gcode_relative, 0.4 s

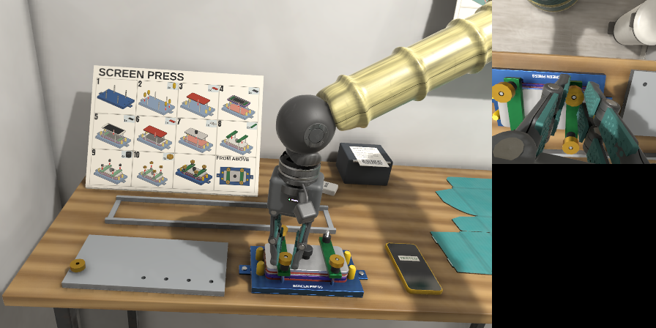R 607 -115 87, 0 1 -100, 67 74 1, 21. Base. Camera 172 249 533, 76 -47 -46, -49 -87 7

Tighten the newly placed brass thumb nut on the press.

G91 G1 X0.0 Y0.0 Z0.0 A-0.1 B0.2 C-44.7 S12.0
